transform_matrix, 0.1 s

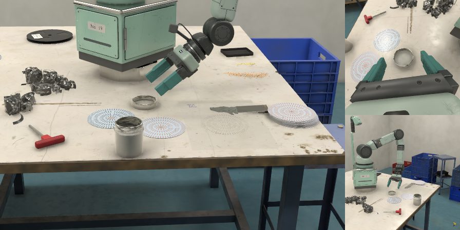R 248 -147 64, -44 -66 -61, -83 56 0, 94. Camera 1159 -1198 578, -58 71 -40, 77 64 2
matrix: -0.340 -0.830 -0.441 0.248 -0.509 0.557 -0.656 -0.147 0.790 0.001 -0.612 0.064; gripper: 0.094

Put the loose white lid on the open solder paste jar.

matrix: -0.300 -0.852 -0.428 0.243 -0.492 0.523 -0.696 -0.144 0.817 0.002 -0.576 0.061
